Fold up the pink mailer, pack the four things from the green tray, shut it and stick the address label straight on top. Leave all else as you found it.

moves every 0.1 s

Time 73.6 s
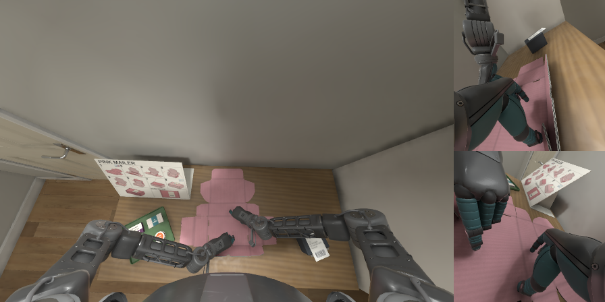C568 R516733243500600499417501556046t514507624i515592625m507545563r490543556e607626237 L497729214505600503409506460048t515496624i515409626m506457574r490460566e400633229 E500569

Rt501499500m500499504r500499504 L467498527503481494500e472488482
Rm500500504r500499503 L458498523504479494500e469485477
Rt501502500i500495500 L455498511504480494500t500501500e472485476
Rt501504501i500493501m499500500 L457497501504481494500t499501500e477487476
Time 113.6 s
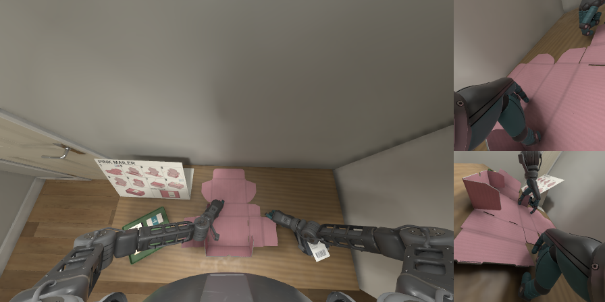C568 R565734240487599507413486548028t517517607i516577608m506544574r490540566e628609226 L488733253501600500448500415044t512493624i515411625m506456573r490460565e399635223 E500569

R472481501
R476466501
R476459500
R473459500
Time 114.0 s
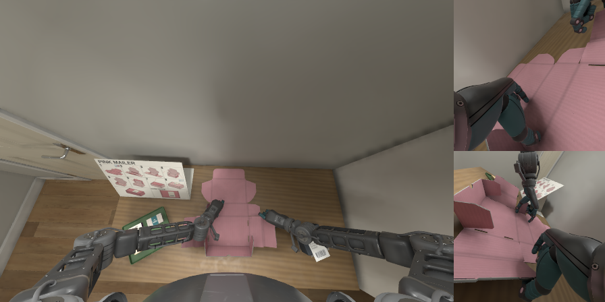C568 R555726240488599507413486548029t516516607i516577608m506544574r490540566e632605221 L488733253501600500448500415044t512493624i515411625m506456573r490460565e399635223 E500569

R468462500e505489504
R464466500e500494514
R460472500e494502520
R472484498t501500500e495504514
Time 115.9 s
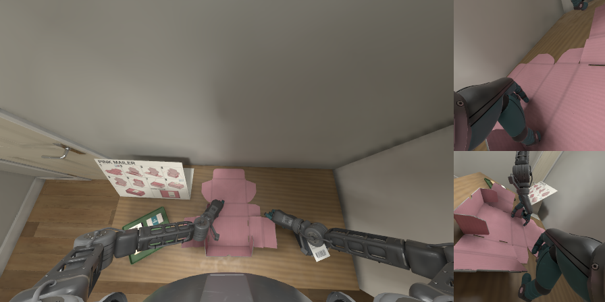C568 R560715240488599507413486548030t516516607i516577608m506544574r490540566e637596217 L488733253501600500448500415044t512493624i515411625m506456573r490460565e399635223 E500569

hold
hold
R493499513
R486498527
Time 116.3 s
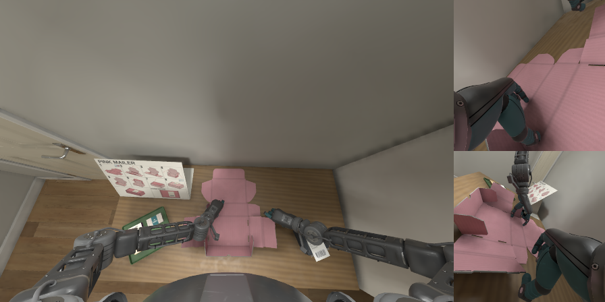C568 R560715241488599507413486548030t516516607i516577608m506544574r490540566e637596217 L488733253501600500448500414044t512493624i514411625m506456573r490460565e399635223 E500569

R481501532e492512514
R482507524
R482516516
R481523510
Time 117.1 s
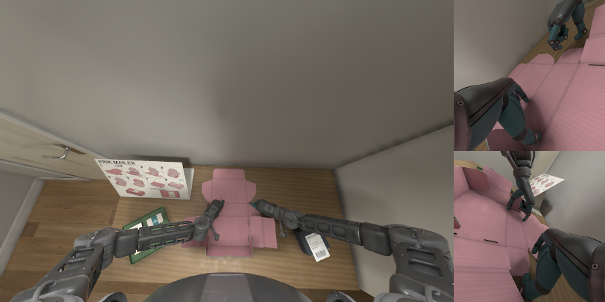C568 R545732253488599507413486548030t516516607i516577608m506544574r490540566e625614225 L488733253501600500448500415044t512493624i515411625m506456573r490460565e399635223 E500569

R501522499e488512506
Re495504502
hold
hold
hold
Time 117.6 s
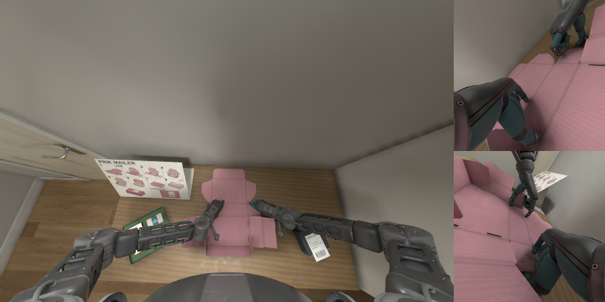C568 R545736253488599507413486548030t516516607i516577608m506544574r490540566e622617227 L488733253501600500448500415044t512493624i515411625m506456573r490460565e399635223 E500569

R500501498
R500502498
R497503498
R493503498
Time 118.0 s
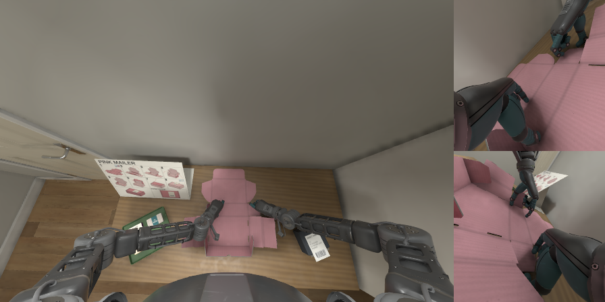C568 R545736253488599507413486548030t516516607i516577608m506544574r490540566e621618226 L488733253501600500448500415044t512493624i515411625m506456573r490460565e399635223 E500569

R489503498
R487502498
R488501498t501501500
hold
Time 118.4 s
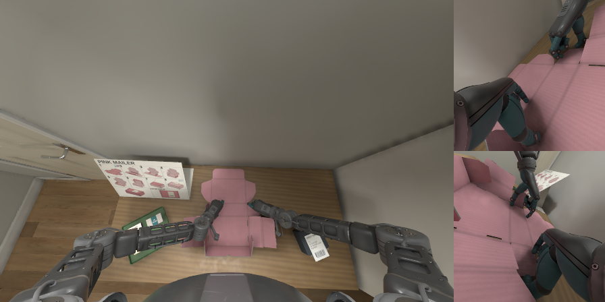C568 R543736253489599507413488548031t514515607i516577608m506544574r490540566e620619225 L488733253501600500448500414045t511494623i514412625m506456573r490460565e399635223 E500569

hold
R491502499500501502500t504503499
hold
Rt504504499
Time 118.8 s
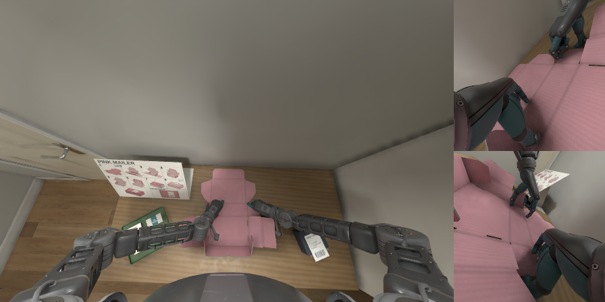C568 R543736253489599506413488548031t514515607i516577608m506544574r490540566e620619225 L488733253501600500448500414045t511494623i514412625m506456573r490460565e399635223 E500569

R497500499500500500500t504504499
R495498498500500501500t505504499
R492496498501501502500
R491495497t504504498
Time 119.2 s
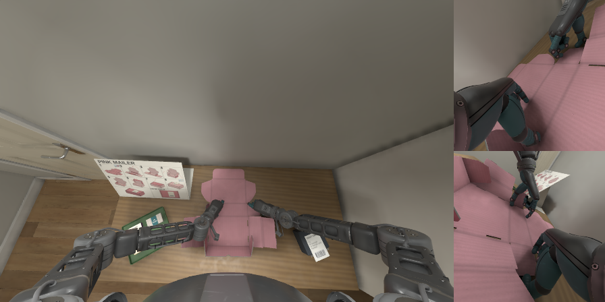C568 R543736253489599507413487548031t515515608i516577608m506544574r490540566e621619225 L489733253501600500448500414045t512494624i514412625m506456573r490460565e399635223 E500569

R491496497
R492497497
R491496497t504505497
R491494498
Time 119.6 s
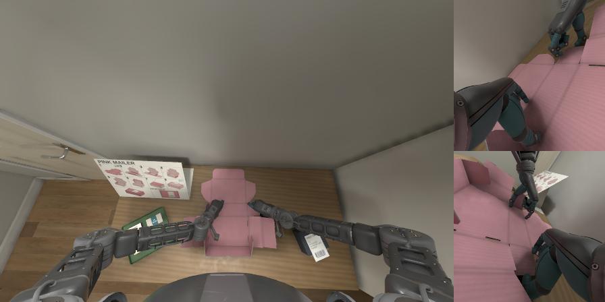C568 R543734253489599507413487548030t515516608i516577608m506544574r490540566e622618224 L488733253501600500448500414045t511494624i514412625m506456573r490460565e399635223 E500569

R490490498t505504497
R487484498t505504497
R483478498
R477476498
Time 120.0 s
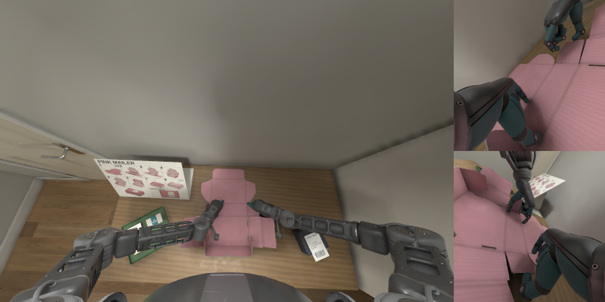C568 R541727253489599507413487548028t516518606i516577608m506544574r490540566e624614226 L488733253501600500448500414045t511494623i514412625m506456573r490460565e399635223 E500569

R472477498
R467482498
R465487498t503500499
R465494498500500501500t501498500
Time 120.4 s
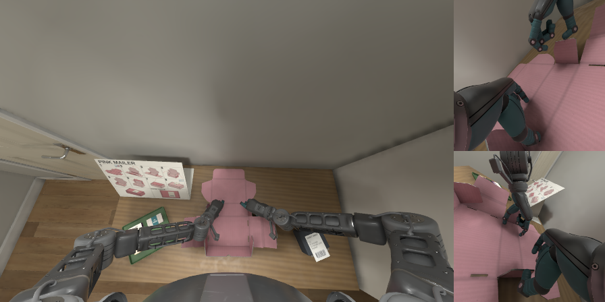C568 R529720254489599507413487548025t520521605i516577608m506544574r490540566e623612234 L488733253501600500448500414044t512493624i515411625m506456573r490460565e399635223 E500569

R465499498t500496501e480512518
R467506498t499496501e477515516
R470512499t498496501e476517512
R477520500t498496500e477519505
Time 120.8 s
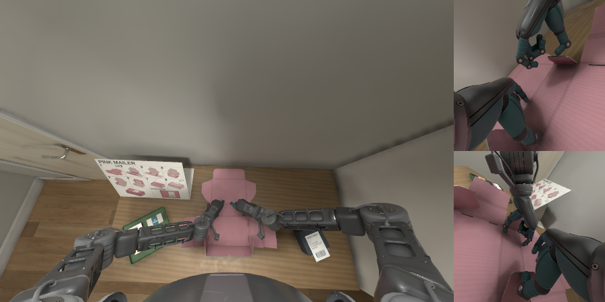C568 R517723254488599507413486548028t518518606i516577608m506544574r490540566e614618240 L488733253501600500448500415044t512493624i515411625m506456573r490460565e399635223 E500569

R482524501t498497500
R488523501
R492519499
R496511499t499498499
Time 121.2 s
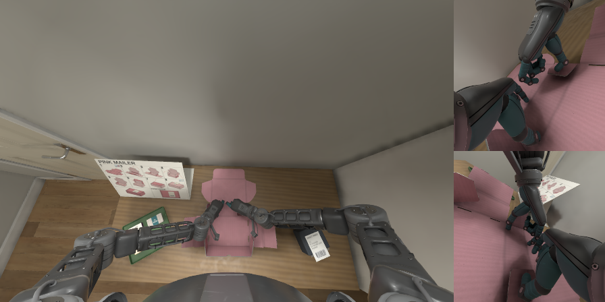C568 R512731254488599507414486548030t517516607i516577608m506544574r490540566e607625240 L488733253501600500448500415044t512493624i515411625m506456573r490460565e399635223 E500569

R500502499t499499499
R508489499
R518478499
R530477499e528477498
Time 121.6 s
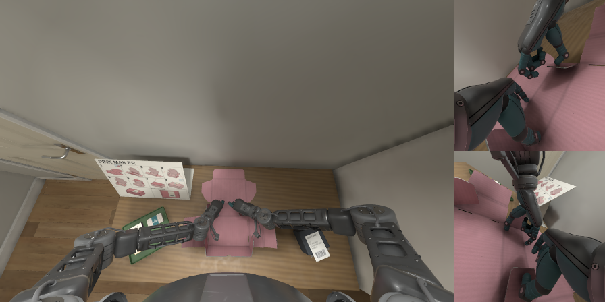C568 R516726254488599507414486548029t516516607i516577608m506544574r490540566e610622239 L488733253501600500448500415044t512493624i515411625m506456573r490460565e399635223 E500569

R535483499500499500500e529476495
R530493498499491497500t500500499
R519500497499483495500t500501500
R512504499500478494500
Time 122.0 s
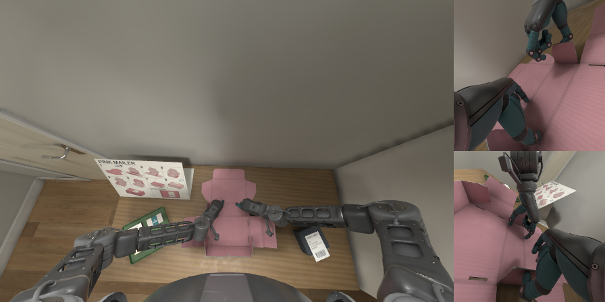C568 R527723254491599505407490535029t516517607i516577608m506544574r490540566e617614242 L488733253501600500448500415044t512493624i515411625m506456573r490460565e399635223 E500569

R511505497500476493500
R511505498500476493500t500499500
R511504499499478493500
R509504498499486495500
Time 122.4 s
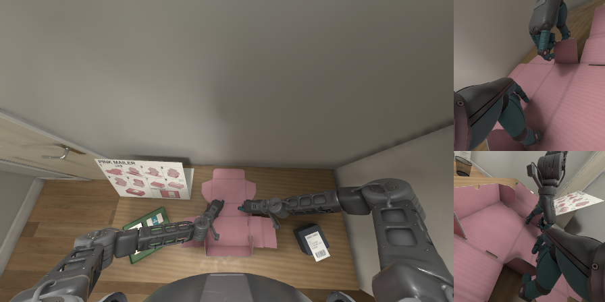C568 R531725253499600504400499504029t516516607i516577608m506544574r490540566e612607256 L488733253501600500448500415044t512493624i515411625m506456573r490460565e399635223 E500569

hold
hold
hold
hold
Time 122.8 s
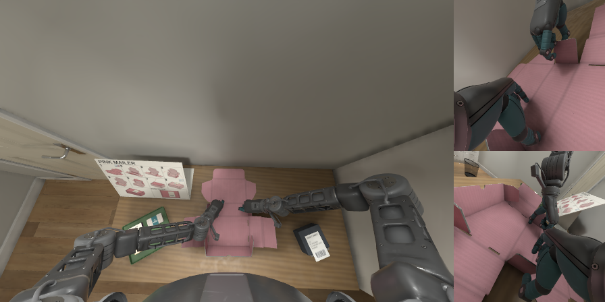C568 R532725253500600504400500502029t516516607i516577608m506544574r490540566e610605258 L488733253501600500448500415044t512493624i515411625m506456573r490460565e399635223 E500569

Rt501505500i501495500 L494501495t503505501i501497500
L494487494t503511501i501491500m500500501
Ri501495500 L498476488499496501500t501516500i500489500r500500501
Rt500503500i500495500 L503470483497492501500t500514498i500487498
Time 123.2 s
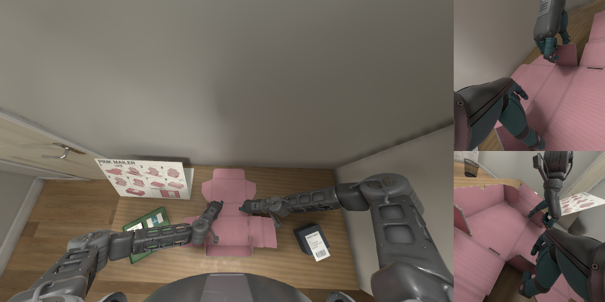C568 R532725253500600504400500503022t517521607i517572608m506544574r490540566e610605259 L487726250499600498451498413064t515507624i515399625m506456574r490460565e396633222 E500569

Ri500495500 L505472476496490502500m500500501e497499489
Rt500502500i500495500 L504472476497490502500e499500490
Ri500495500 L504473477497490502500i500497499
Rt501503500i501495500 L505474476496490501500
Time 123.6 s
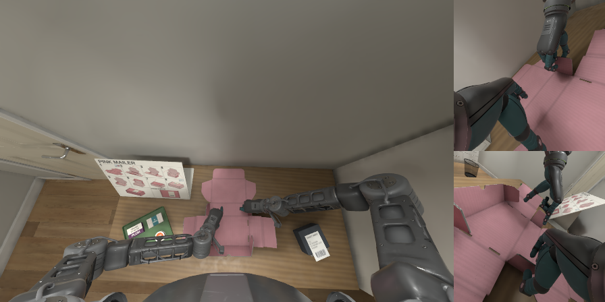C568 R532725253500600503400500503017t517523607i517566608m506544574r490540566e610605259 L489715240498600493464493407070t515512623i515397625m506456574r490460566e395633217 E500569

Rt501504500i501495500 L505478474496490501500
Rt501504500i501495500 L505482472497490501500
Rt500504500i500495500 L505489469497491501500
Rt500504500i500495500 L506493467497491501500e510506483
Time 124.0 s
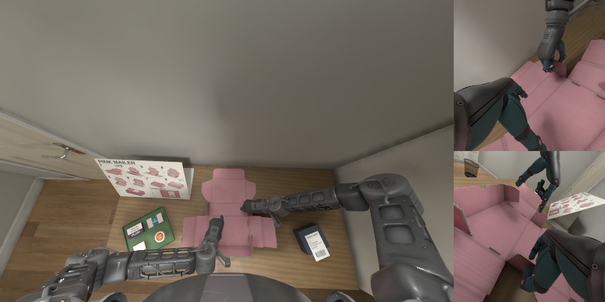C568 R532725253500600503400500503009t518528607i518560608m506543574r490540566e610605259 L491709228498599488477488404071t515512623i515396624m506456574r490460566e396635210 E500569

Rt500504500i500495500 L506497465496491501500
Rt500504500i501495500 L506499464496491501500
Rt500504500i501495500 L505501464496492501500
Rt500504499i501495499 L505500464497492501500
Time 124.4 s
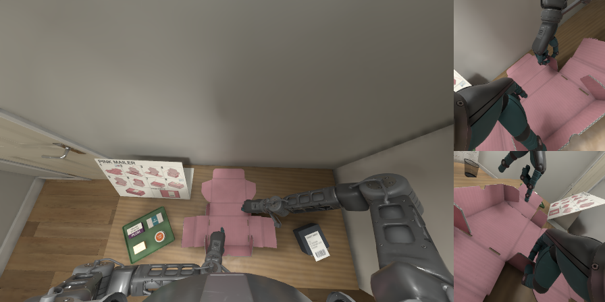C568 R532725253500600503400500503001t517533607i519554608m506543574r490540566e610605259 L493708213498599483488483402071t515512623i515396624m506456574r490460566e400637202 E500569

Rt500504499i500496499 L505500464497491501500
Rt500504500 L505500466497492500500e511503482
Rt501503498i501496498m500500499r500500499 L503500478498495500500
Rt501511493i502490493m500500497r500500497 L501500492499498500500
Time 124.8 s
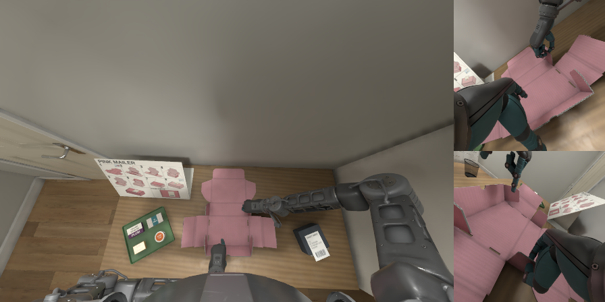C568 R532725253500600503400500503000t517535607i519551607m506544574r490540566e610605259 L494708202500598480497480402071t515512623i515396624m506456574r490460566e404637194 E500569

Rt503518488i504484488 L500500499
Rt503520487i504483487m500500497r500500497
Rt503521486i504482486m500500497r500500497
Rm500500497
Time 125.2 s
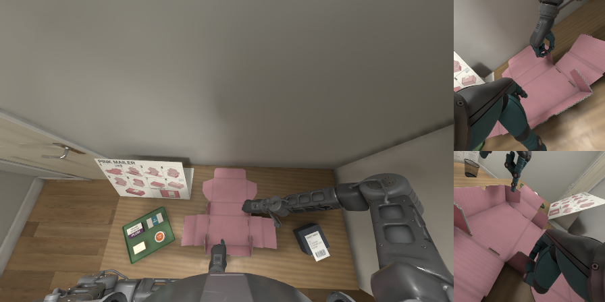C568 R532725253500600504400500502000t518536606i519550607m506545570r490540561e610605259 L495708202500598479498479402071t515512623i515396624m506456574r490460566e404638194 E500569

Rm500500497r500500497
R500500501m500500497r500501497
hold
R500500501m500500497r500501498
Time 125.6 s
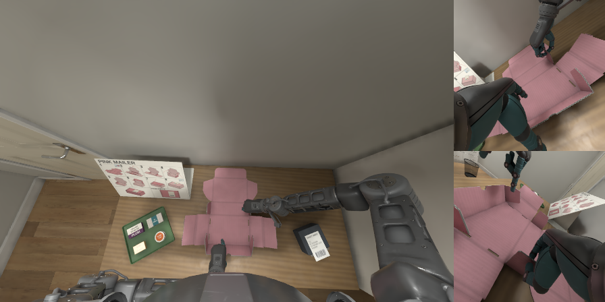C568 R532725253500600504400500503000t518536606i519550607m506545567r490541558e610605259 L495708202500598479498479402071t515512623i515396624m506456574r490460566e404638194 E500569

hold
Rm500500497r500501498
hold
hold
Li501498500m500500504r500500501
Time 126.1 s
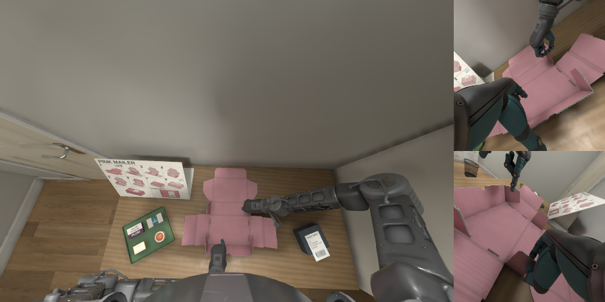C568 R532725253500600504400500503000t518537606i519550607m506545564r490542556e610605259 L495708202500598479498479402071t515512623i515396624m506456575r490460566e404638194 E500569

Li503498499m499499520r500502513
Li505499500m498478542r499489539
Lm498445544r497453554
Lm499446529r498436540
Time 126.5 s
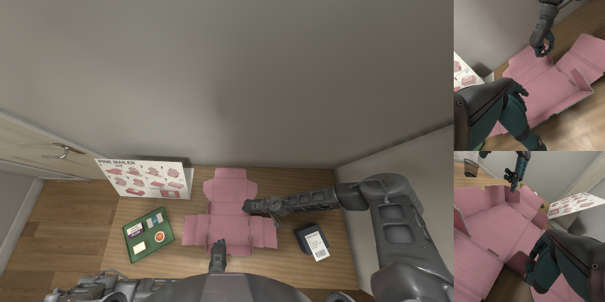C568 R532725253500600504400500503000t518537606i519550607m506545564r490542556e610605259 L494708202500598479498479402089t515512623i520394624m504422623r488435617e404638194 E500569

Li501500500m500463508r499451516
Ri505481484m500500499r500501500 Lm500482500r500475500
Lr500489498
Lm500495500r500493499
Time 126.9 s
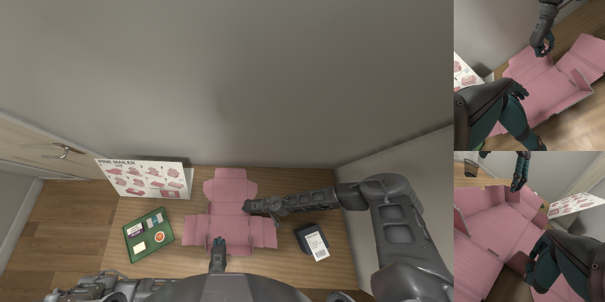C568 R532725253500600503400500503000t518536606i519550607m506545563r490543556e610605259 L494708202500598479498479402096t515513623i521394624m504394625r488395622e404638194 E500569

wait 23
Rt503521487i505481483
hold
hold
hold
hold
hold
hold
hold
hold
L501519502500501500500
L502538504500502500500
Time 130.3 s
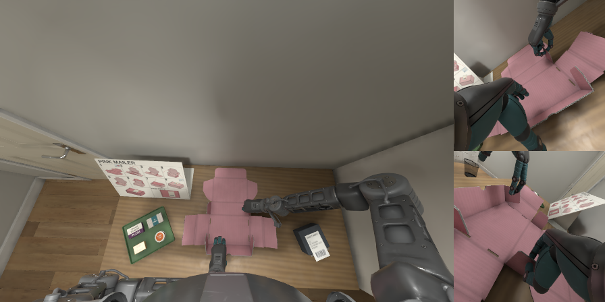C568 R532725253500600504400500503000t518537606i519550608m506545563r490543556e610605259 L495710202500598479497479402096t515512623i521394624m504394625r488393622e404638194 E500569

L502548505500502500500
L502544502e513506506
L500536501e512505506
L500527501
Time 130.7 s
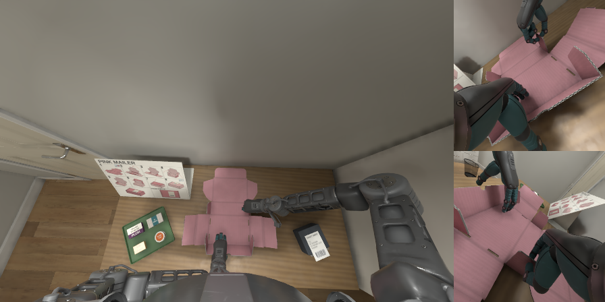C568 R532725253500600504400500503000t518537607i519550608m506545563r490543556e610605259 L495729204499598479496479402096t515512623i521394624m504394625r488393622e410640196 E500569

L500515500
hold
L499505498
hold
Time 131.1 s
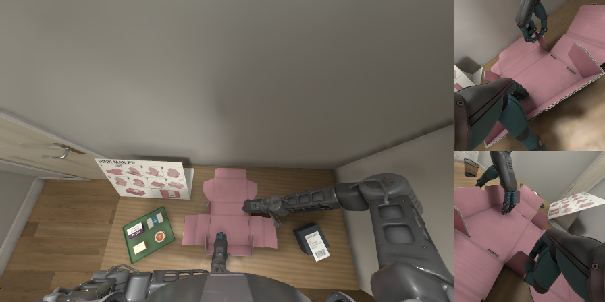C568 R532725253500600504400500503000t518537606i519550608m506545563r490543556e610605259 L495730204499598481496481402096t515512623i521394624m503395625r488393622e411641196 E500569

Lm501497501
Lt502489502
Lt504474503
Lt505462503
Lt504463499
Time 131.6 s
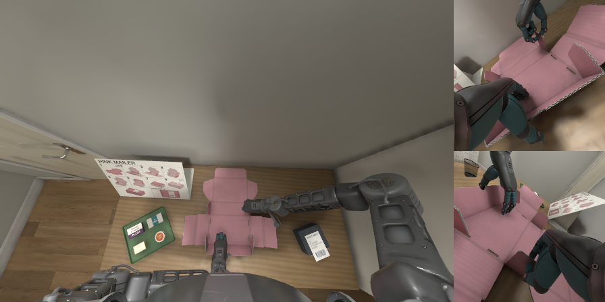C568 R532725253500600504400500503000t518537606i519550608m506545563r490543556e610605259 L495730204499598481496481402086t517496625i521394624m503395625r488393622e411641196 E500569

Lt504467496
Lt504465489
Lt504466485
Lt503469482
